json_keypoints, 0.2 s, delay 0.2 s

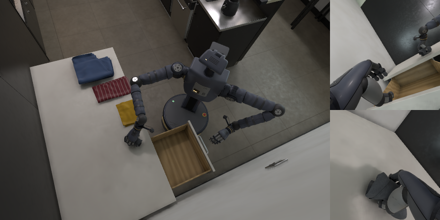R 654 -304 796, 5 0 -100, 98 -17 5, 34, tips 16 25 124, 21 73 125, 4 76 125, -13 77 122, -28 79 110. L 401 230 841, 63 -49 -61, -55 28 -79, 45, tips 15 -17 124, 21 -77 125, 4 -77 125, -13 -77 122, -27 -79 109. Base. Camera 994 -86 2252, -42 -7 -90, -39 91 11
{"right": {"points": [647.9, -303.6, 916.0, 627.0, -299.6, 794.9, 680.3, -308.6, 797.4], "thumb": [15.6, 25.4, 123.6], "index": [20.6, 73.4, 125.1], "middle": [3.8, 75.6, 124.8], "ring": [-12.7, 77.0, 122.1], "little": [-27.8, 78.8, 109.8]}, "left": {"points": [325.9, 287.9, 914.7, 383.2, 238.8, 815.9, 418.7, 220.3, 867.0], "thumb": [15.3, -16.8, 123.9], "index": [21.0, -76.7, 125.2], "middle": [3.6, -76.6, 124.9], "ring": [-12.6, -77.4, 121.5], "little": [-27.1, -78.8, 109.4]}, "base": [0.0, 0.0, 0.000]}

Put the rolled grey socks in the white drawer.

{"right": {"points": [647.9, -303.5, 915.9, 621.5, -298.6, 794.2, 687.7, -309.8, 798.0], "thumb": [14.9, 15.8, 124.5], "index": [20.6, 77.5, 125.6], "middle": [3.8, 77.6, 125.2], "ring": [-12.7, 77.4, 121.4], "little": [-27.9, 79.7, 109.1]}, "left": {"points": [325.9, 287.9, 914.7, 383.1, 238.8, 815.9, 418.7, 220.3, 867.1], "thumb": [15.5, -16.5, 123.9], "index": [21.0, -76.8, 125.2], "middle": [3.7, -76.1, 124.9], "ring": [-12.5, -76.8, 121.6], "little": [-27.2, -78.2, 109.4]}}
